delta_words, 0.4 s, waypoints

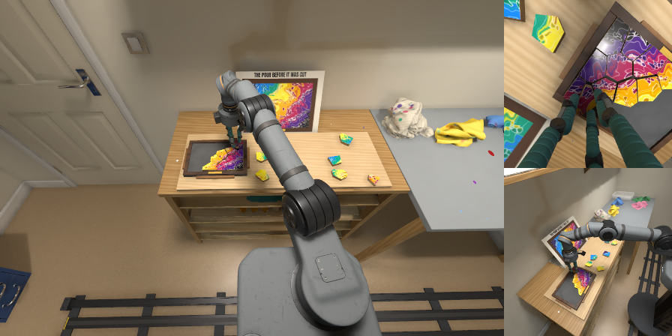R -83 738 673, 0 100 0, -19 0 -98, 32. Base. Camera 813, 0 82 58, 100 0 0

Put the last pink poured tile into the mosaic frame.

R left 1 down 8 ccw 1 close 6 B500500500
